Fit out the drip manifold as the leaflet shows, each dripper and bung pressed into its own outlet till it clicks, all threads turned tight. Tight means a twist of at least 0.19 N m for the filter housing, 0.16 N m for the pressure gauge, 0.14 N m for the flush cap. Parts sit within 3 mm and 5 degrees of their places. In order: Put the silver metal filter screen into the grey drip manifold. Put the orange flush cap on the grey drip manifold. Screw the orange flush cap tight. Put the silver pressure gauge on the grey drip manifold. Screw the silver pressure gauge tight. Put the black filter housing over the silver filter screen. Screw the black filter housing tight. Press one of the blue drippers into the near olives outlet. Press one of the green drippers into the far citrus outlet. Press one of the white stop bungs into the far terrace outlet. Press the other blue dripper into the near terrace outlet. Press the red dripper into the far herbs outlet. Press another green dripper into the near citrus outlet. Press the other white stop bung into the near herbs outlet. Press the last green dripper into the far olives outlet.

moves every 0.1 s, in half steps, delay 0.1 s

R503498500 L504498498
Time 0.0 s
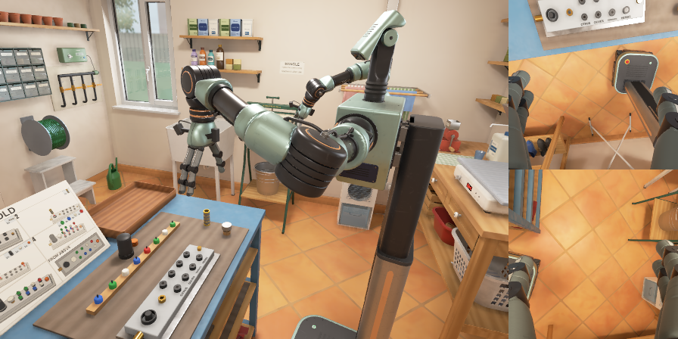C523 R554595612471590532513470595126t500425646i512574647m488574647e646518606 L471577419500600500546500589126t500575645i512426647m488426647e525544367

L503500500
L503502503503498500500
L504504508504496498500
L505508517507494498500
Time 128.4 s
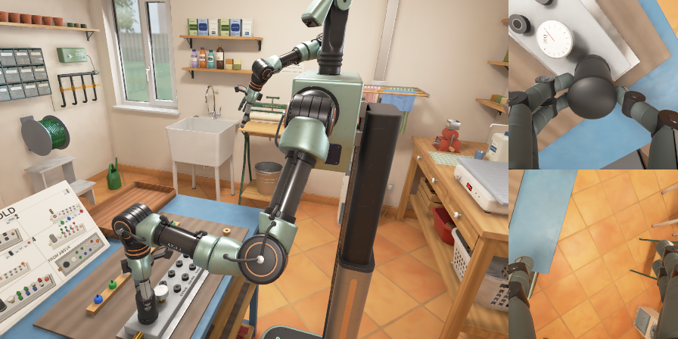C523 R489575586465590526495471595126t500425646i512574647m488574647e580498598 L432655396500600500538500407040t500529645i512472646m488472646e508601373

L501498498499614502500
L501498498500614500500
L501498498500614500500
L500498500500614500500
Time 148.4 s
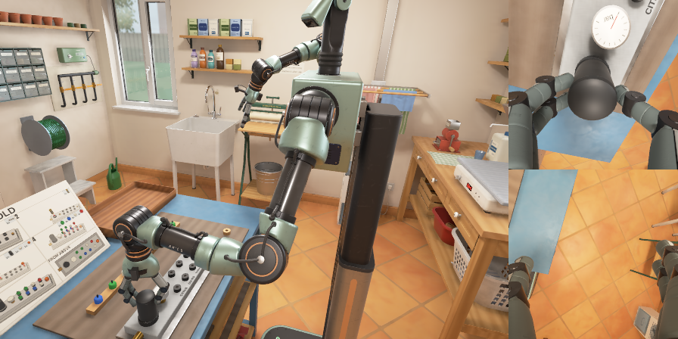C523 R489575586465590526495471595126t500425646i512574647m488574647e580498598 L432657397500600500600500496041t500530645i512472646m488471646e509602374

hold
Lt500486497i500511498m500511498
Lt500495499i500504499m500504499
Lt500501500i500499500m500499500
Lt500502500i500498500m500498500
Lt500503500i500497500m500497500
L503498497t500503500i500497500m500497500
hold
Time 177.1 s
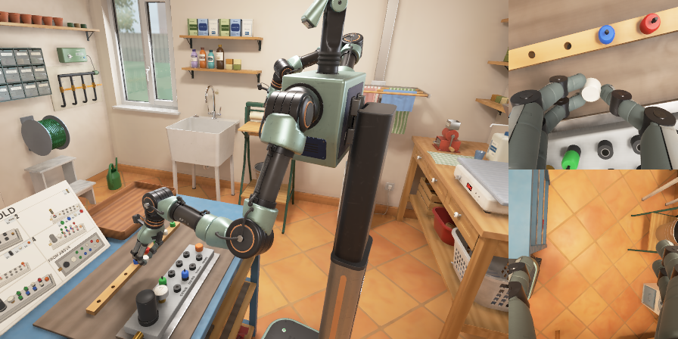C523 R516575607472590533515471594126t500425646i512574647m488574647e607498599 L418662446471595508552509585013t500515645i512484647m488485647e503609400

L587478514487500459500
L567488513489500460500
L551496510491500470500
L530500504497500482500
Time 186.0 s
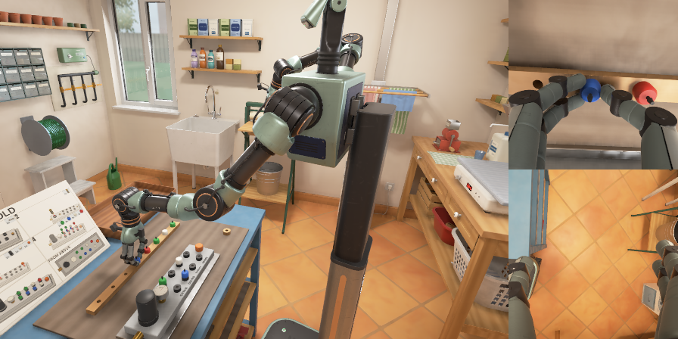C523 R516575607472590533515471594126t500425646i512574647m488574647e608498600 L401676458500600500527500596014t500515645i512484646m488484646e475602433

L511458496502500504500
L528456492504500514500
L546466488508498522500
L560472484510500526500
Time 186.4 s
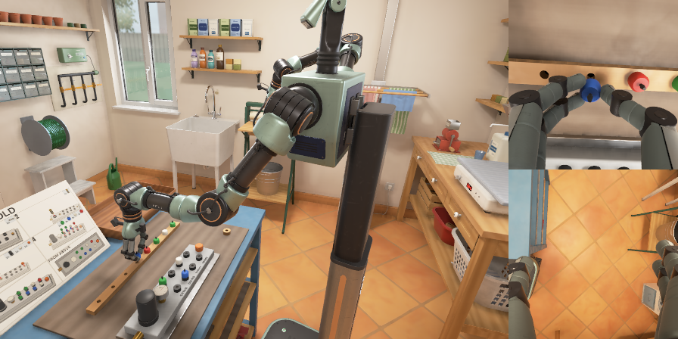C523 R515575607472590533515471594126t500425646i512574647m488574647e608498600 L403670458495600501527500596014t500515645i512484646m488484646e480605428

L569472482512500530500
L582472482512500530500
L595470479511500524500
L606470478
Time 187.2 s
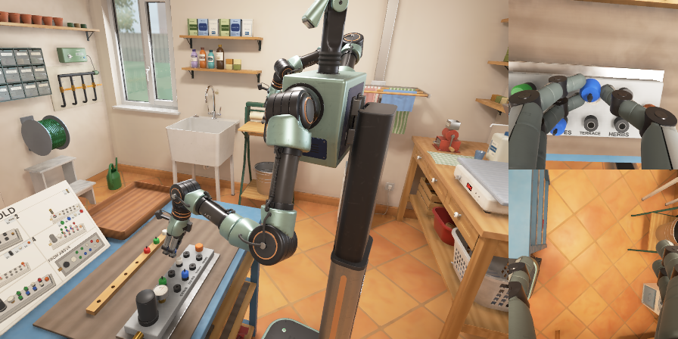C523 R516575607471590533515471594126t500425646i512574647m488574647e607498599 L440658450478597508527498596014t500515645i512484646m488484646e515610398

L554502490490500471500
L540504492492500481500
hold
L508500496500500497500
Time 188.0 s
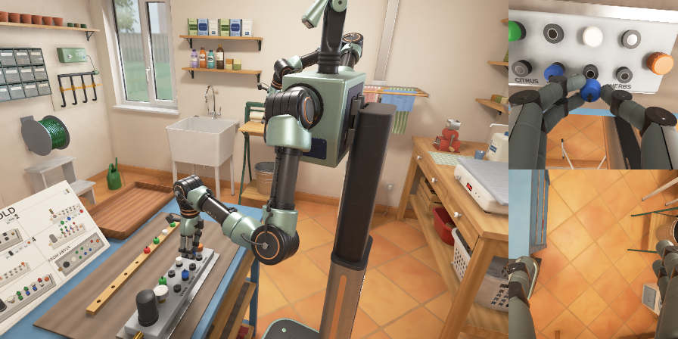C523 R516575607471590533515471594126t500425646i512574647m488574647e607498599 L453658447499600500527500596014t500515645i512484646m488484646e516611399

L496522499498502493500t500462472i500532482m500533481
L498524499498500496500t500462473
L501522498i500531483m500534481
L501522498
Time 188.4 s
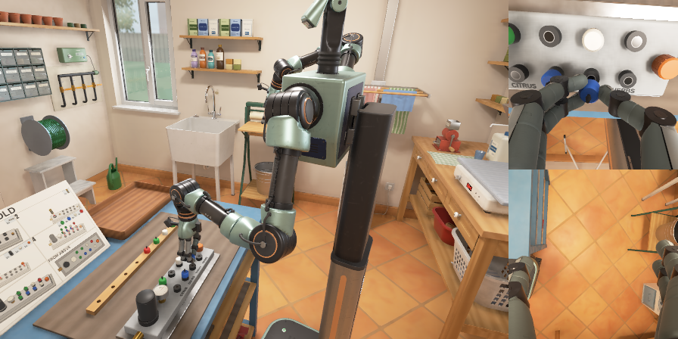C523 R516575607472590533515471594126t500425646i512574647m488574647e607498599 L452662447503600498528501596010t500513643i512486645m488484646e515612403

L503522500t500464475
L503520500
L503520500
L504520501
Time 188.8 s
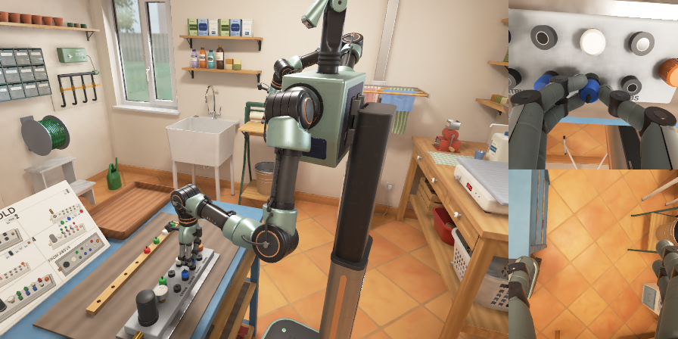C523 R516575607471590533515471594126t500425646i512574647m488574647e607498600 L452667447503600498528501596010t500513643i512486645m488484646e517613404

L506522499
L506528499
L506532499t500463474m500533483
hold
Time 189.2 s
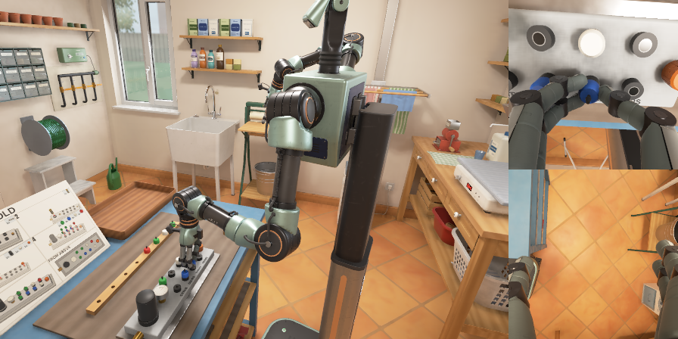C523 R517575607471590533515471594126t500425646i512574647m488574647e607498600 L453669447501600498528502596010t500512643i512486645m488484645e518613406

L504526498t500467478i500529485m500531485
L503516497t500471483i500526488m500527488
L503506497t500474486i500523490m500525490
L501496498t500476487i500521491m500523491
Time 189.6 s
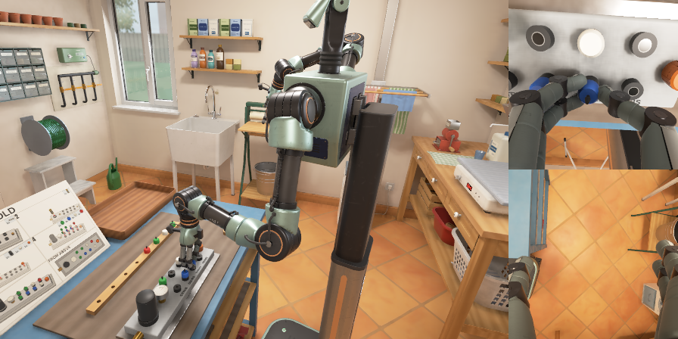C523 R517575607471590533515471594126t500425646i512574647m488574647e607498600 L453669447501600497528502596010t500512643i512485645m488484645e518613406

L501490498t500477488i500520492m500521491
Lt500478489i500518493m500520492
Lt500480490i500516494m500518493
Lt500482491i500514494m500516494
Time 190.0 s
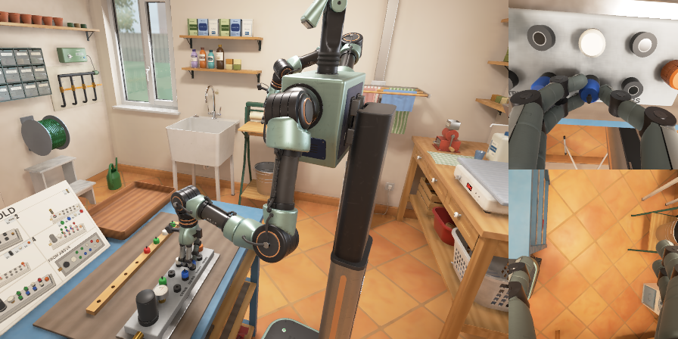C523 R516575607472590533515471594126t500425646i512574647m488574647e607498599 L452668447503600498528501596012t500514644i512486646m488484646e517613405

Lt500484493i500512496m500514495
Lt500490496i500508497m500509497
Lt500498499i500501499m500502499
L502496501t500501500i500499500m500499500
Lt500502500i500498500m500498500
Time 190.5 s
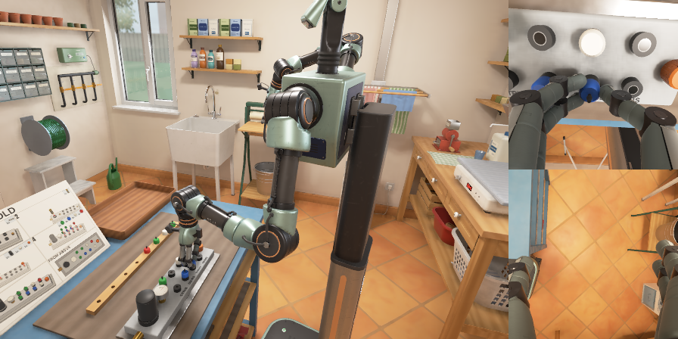C523 R516575607472590533515470594126t500425646i512574647m488574647e607498599 L452668447503600498528501596014t500515645i512484646m488483647e517613405

L500488500t500503500i500497500m500497500
L493470502502500501500t500506500i500495500m500496500
L478462511504500508500t500506501i500495500m500496500
L450470524509500518500t500505501m500498500
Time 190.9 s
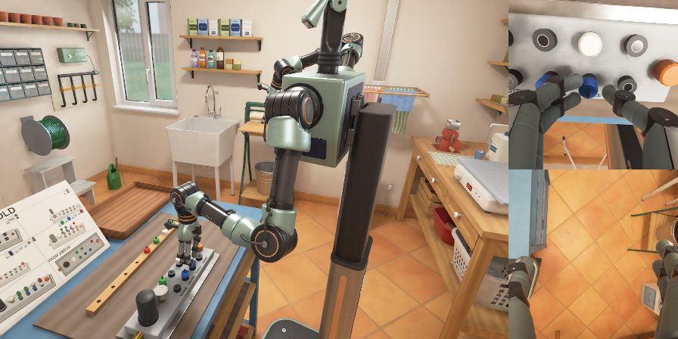C523 R516575607471590533515471594126t500425646i512574647m488574647e607498600 L451664448502600499528500596023t500519645i512480646m488478647e516613404

L423482541513500526500
L401494551514500527500t500502500
L391504558510500519500
L389512557502502504500t500501500
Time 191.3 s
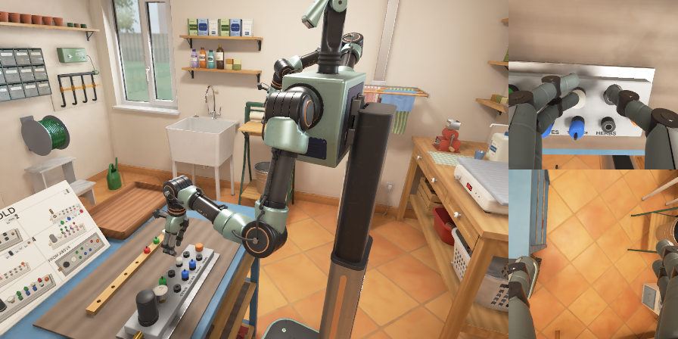C523 R516575607471590533515471594126t500425646i512574647m488574647e607498599 L433661458485599508528497596029t500523645i512477646m488477647e510613410

L396516555495502491500
L408516549491500482500
L426514540490500481500
L445510530491500485500
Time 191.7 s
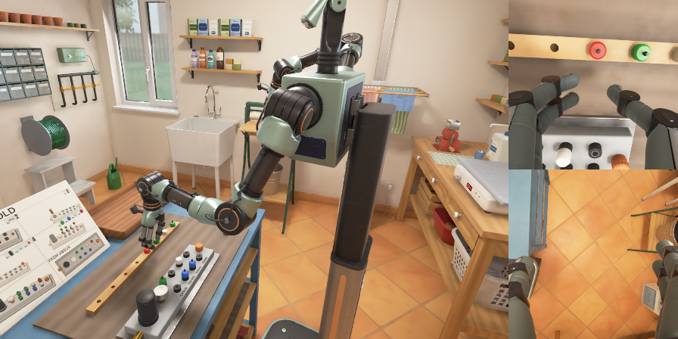C523 R515575607472590533515471594126t500425646i512574647m488574647e607498599 L412665469493600504528498596029t500524645i512477646m488477647e490611430

L464508519495500491500
L482504509497500495500
hold
L503500497
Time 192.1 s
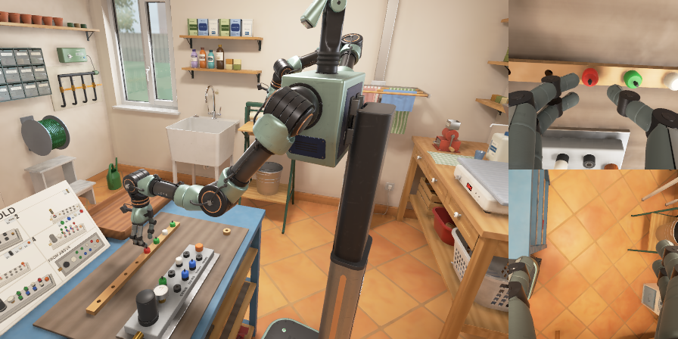C523 R516575607471590533515471594126t500425646i512574647m488574647e608498600 L405666473501600500528500596029t500524645i512477646m488477647e478603441

hold
L500502497
L501514496502500501500
L502528494502498501500
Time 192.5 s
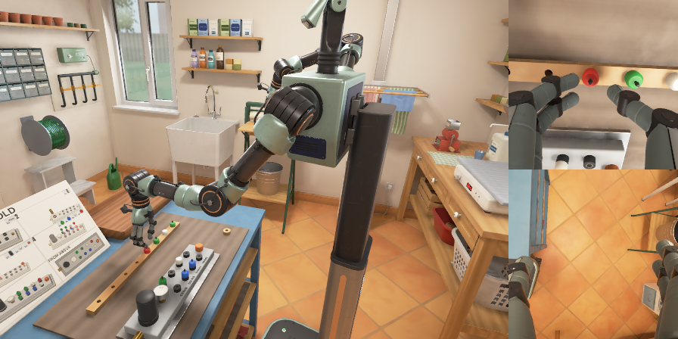C523 R516575607471590533515471594126t500425646i512574647m488574647e608498600 L405667473500600500528500596029t500524645i512477646m488477647e478603441

L504536495
L501534498m500501500
L501524498t500496499i500503499m500504499
L501516498t500499500i500500501m500501500
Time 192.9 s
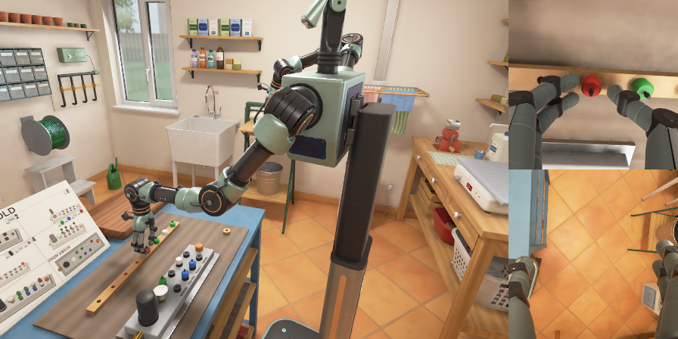C523 R516575607472590533515471594126t500425646i512574647m488574647e608498600 L405674473500600500528500596029t500524645i512477646m488477647e478603441

Lt500496499i500503499m500503499
Lt500501500i500499500m500500501
Li500501500m500501500
Lt500497501i500504501m500504501
Lm500505500
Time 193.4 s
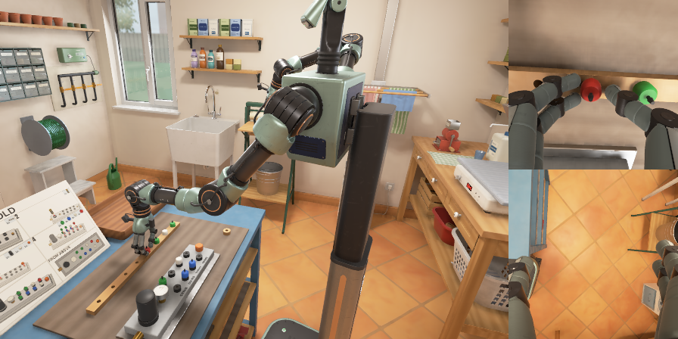C523 R516575607472590533515471594126t500425646i512574647m488574647e608498600 L405676473500600500528500596026t500522645i512479646m488479647e477602442

Li500505500m500506500
Lt500495500i500506500m500506500
Lt500495500i500506500m500506500
Lt500499500i500503500m500501500
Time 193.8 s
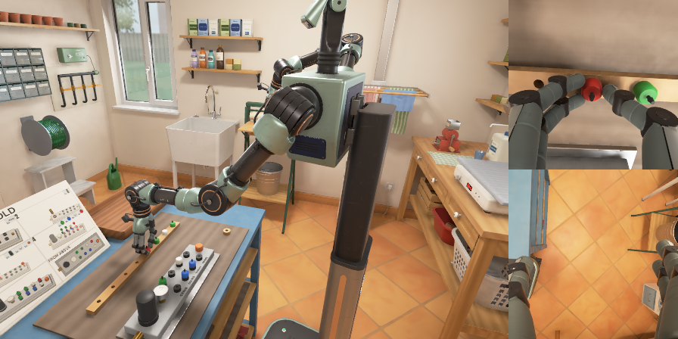C523 R516575607471590533515471594126t500425646i512574647m488574647e608498600 L405676473500600500528500596017t500518646i512484647m488484647e477602442

Lt500495498i500503498m500504498
Lt500491496i500506497m500507497
Lt500488495i500508496m500509496
hold
Li500509497m500509497
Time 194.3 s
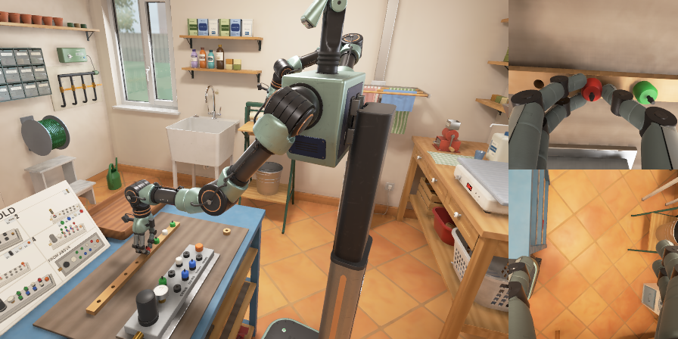C523 R516575607472590533515471594126t500425646i512574647m488574647e608498600 L405676473500600500528500596014t500517646i512485647m488486647e477602442

Lt500489496
hold
hold
L505478497502500501500
L511460496503500505500
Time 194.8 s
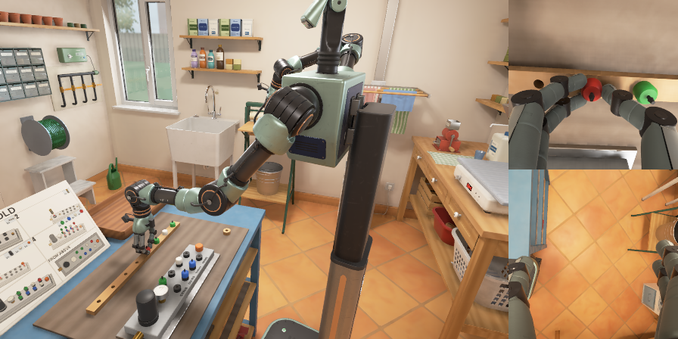C523 R516575607472590533515471594126t500425646i512574647m488574647e608498600 L405676473500600500528500596014t500516645i512485647m488486647e477602442

L525460492507500513500
L540470486512500523500
L554474482516500528500
L566472479517500532500
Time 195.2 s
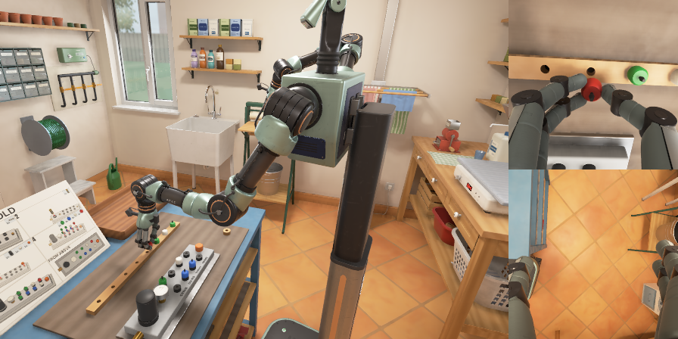C523 R515575607472590533515471594126t500425646i512574647m488574647e608498600 L409669472490599505528498596014t500516645i512485647m488486647e487609434

L577468478516500528500
L590464475507500511500
L596466475496500492500
L589474477486500473500
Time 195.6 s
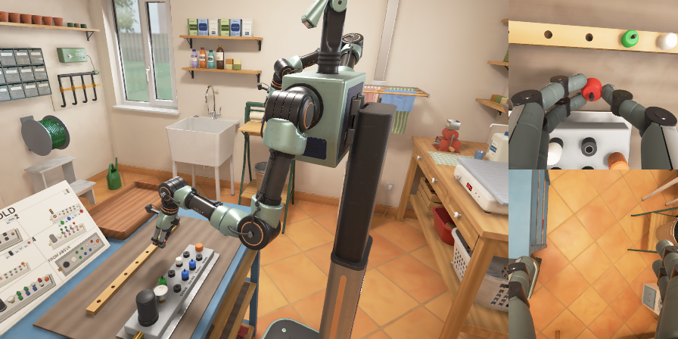C523 R516575607471590533515471594126t500425646i512574647m488574647e608498600 L425662467473595515529493596014t500516645i512485647m488486647e509615419

L575482481480500461500
L558490486481500464500
L542498490487500474500
L521500494494500488500
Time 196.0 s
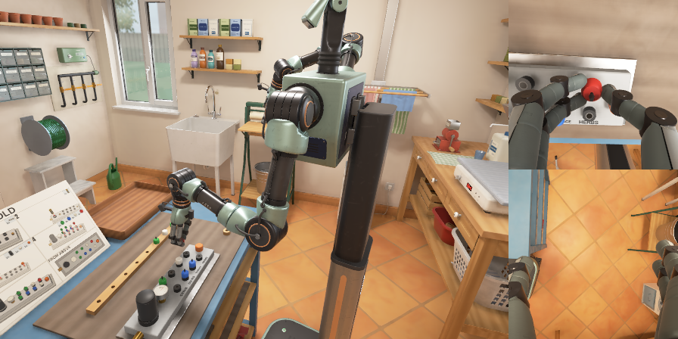C523 R516575607472590533515471594126t500425646i512574647m488574647e607498599 L442658463494600503528498596014t500516645i512485647m488486647e512616421

hold
hold
hold
hold
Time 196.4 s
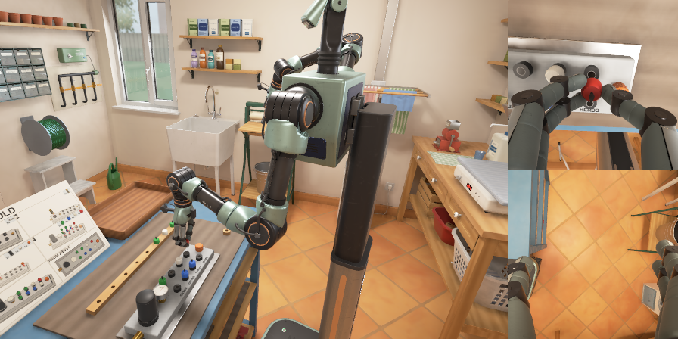C523 R516575607471590533515471594126t500425646i512574647m488574647e607498600 L444658462499600501528499596014t500516645i512485647m488486647e512616422

hold
L501500498
L501500498
hold
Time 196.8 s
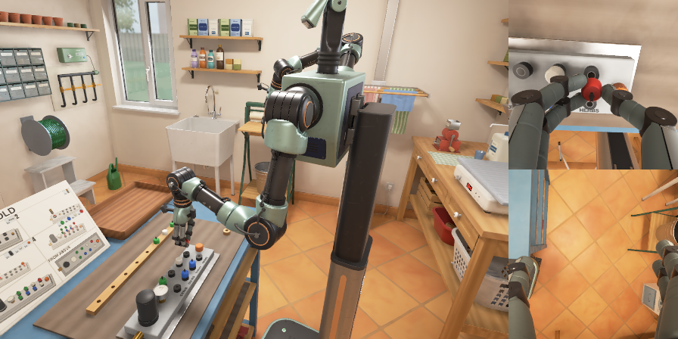C523 R516575607472590533515471594126t500425646i512574647m488574647e607498600 L444658462499600501528499596014t500516645i512485647m488486647e511616422

hold
hold
L500508497498500496500t500485493i500512495m500512495
L500518497498502493500t500472485i500522490m500523490
L500524497499502494500t500460472i500533482m500533481
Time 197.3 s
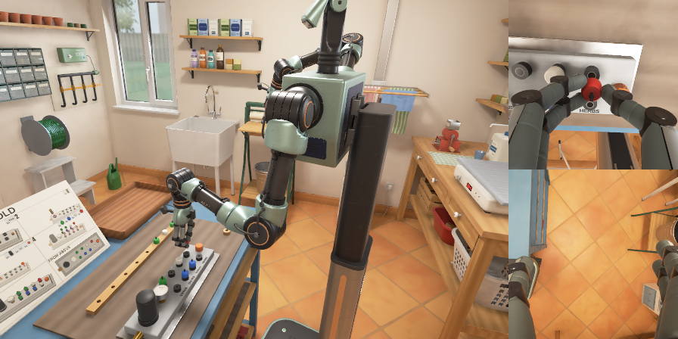C523 R516575607471590533515471594126t500425646i512574647m488574647e607498600 L444660462501600500528500596013t500516645i512485646m488486647e511616422

L500524497500500497500t500460471i500534481m500534480
L500522497m500534480
L501520498t500461473
L503520500t500462473i500534480
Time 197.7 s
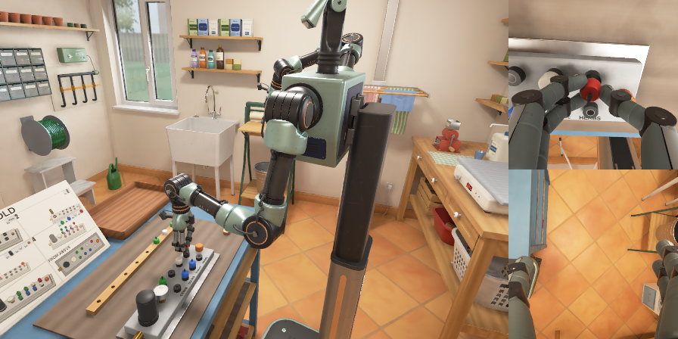C523 R516575607472590533515471594126t500425646i512574647m488574647e607498600 L444665462504600499528500596011t500514644i512486646m488487646e510616423

L503520500
L504520498
L504520498
L504526498
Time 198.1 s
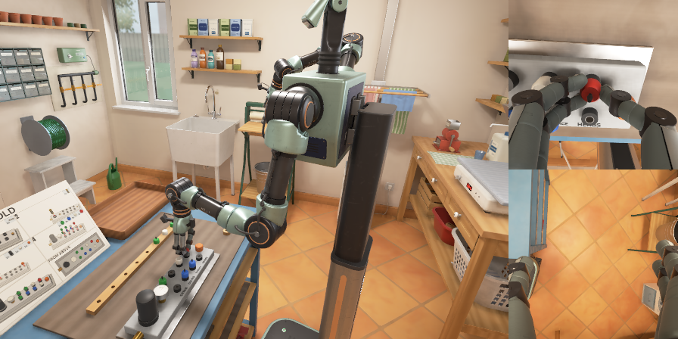C523 R516575607471590533515471594126t500425646i512574647m488574647e607498600 L444668462503600499528500596010t500514644i512486646m488487646e511616424

L505532497
L505532497
L505530497t500463475i500532483m500532482
L503520497t500468480i500528487m500529486
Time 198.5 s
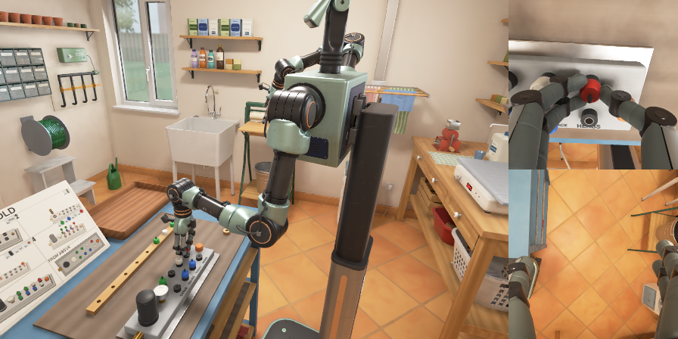C523 R517575607471590533515471594126t500425646i512574647m488574647e607498600 L444669462501600499528500596010t500513643i512486645m488486646e511616424

L503510497t500471484i500525489m500525488
L503500497t500473486i500523490m500524490
L501492498t500475487i500522491m500523490
L501492498t500476488i500520492m500521491
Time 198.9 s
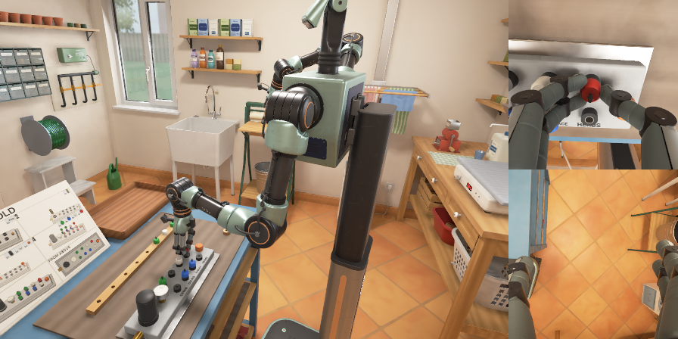C523 R516575607472590533515471594126t500425646i512574647m488574647e607498599 L444668462503600499528500596011t500514644i512486646m488486646e511616424

L501492498t500478489i500518493m500519492
Lt500480491i500516494m500517493
Lt500481492i500515495m500515494
Lt500486494i500511496m500511496
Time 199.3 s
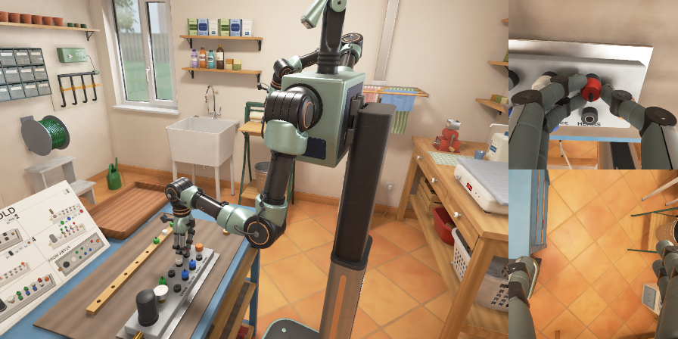C523 R516575607471590533515471594126t500425646i512574647m488574647e608498599 L444668462503600499528500596012t500515645i512485647m488486647e511616424

Lt500495498i500504499m500504499
L501496498t500501500i500499500m500499500
Lt500502500i500498500m500498500
L500492500t500503499i500497499m500497499
L499474502502498504500t500504499i500497499m500497499
L492456504505494509500t500506500i500494499m500493499
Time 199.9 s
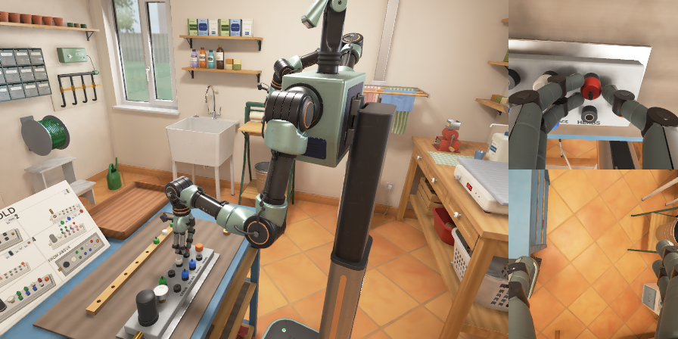C523 R516575607471590533515471594126t500425646i512574647m488574647e608498600 L444666463503600500528500596019t500518645i512482646m488482647e511616424

L476450514514486521500i500495500m500494500
L456456529522478533500m500496500
L438472545528466536500
L422488555528458528500
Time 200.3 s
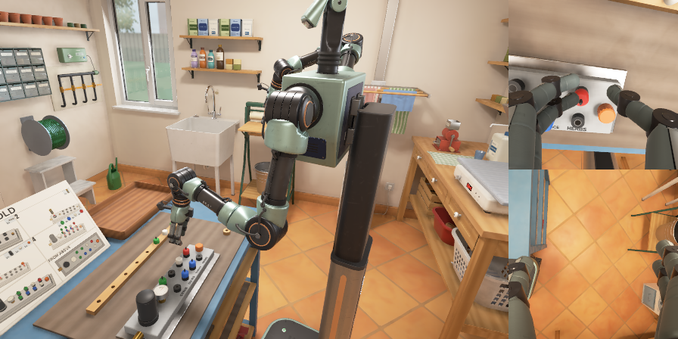C523 R516575607472590533515471594126t500425646i512574647m488574647e607498600 L436657468484598510516492598029t500523645i512477646m488477646e512616421

L411506562518454507500
L409520560503456484500
L424526552492464472500
L443528539487472469500
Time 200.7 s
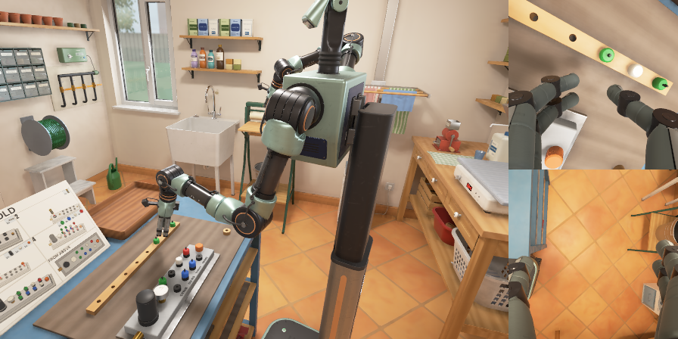C523 R516575607471590533515471594126t500425646i512574647m488574647e607498599 L418659480480597512484485598029t500524645i512477646m488477646e502615433

L460528527487480471500
L469526522488486477500
L481522513490490484500
L492510504
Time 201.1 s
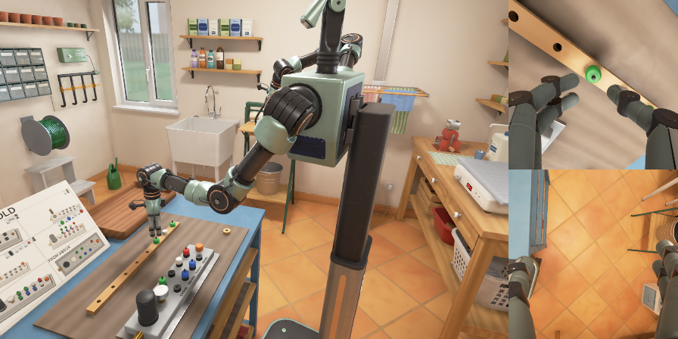C523 R516575607471590533515471594126t500425646i512574647m488574647e608498600 L410665487498600501469498595029t500524645i512477646m488477646e483605448

hold
hold
hold
hold
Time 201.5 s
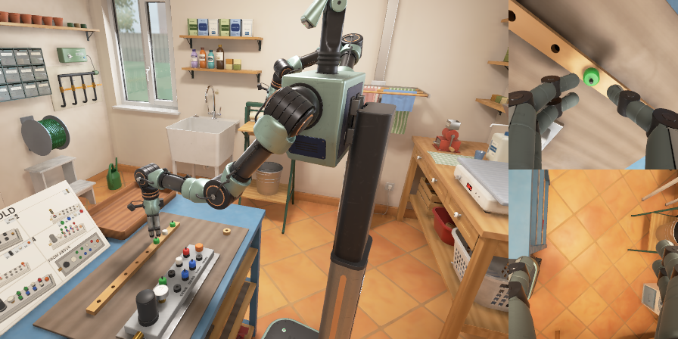C523 R516575607471590533515471594126t500425646i512574647m488574647e608498600 L409666487500600500468500595029t500524645i512477646m488477646e480602450

hold
L503498497
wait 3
L500512497
L500528497
